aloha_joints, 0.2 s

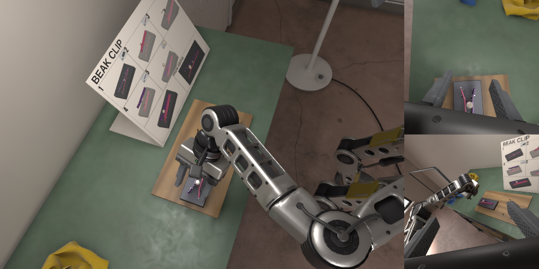R joints 79 14 -35 122 -109 83 51, 362 66 418, 36 85 -39, 79 -50 -35, 110. L joints 88 65 -90 89 -123 98 112, 479 496 120, 6 55 -84, 100 -3 5, 60. Torso joints 411. Camera 305 629 797, 31 -36 -88, -83 -55 -6
[1.529, 1.126, -1.579, 1.549, -2.142, 1.703, 1.951, 0.55, 1.384, 0.252, -0.610, 2.124, -1.897, 1.442, 0.883, 1.00, 0.411]

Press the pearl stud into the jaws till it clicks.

[1.569, 1.181, -1.569, 1.501, -2.133, 1.728, 1.906, 0.55, 1.382, 0.253, -0.611, 2.125, -1.898, 1.442, 0.883, 1.00, 0.411]
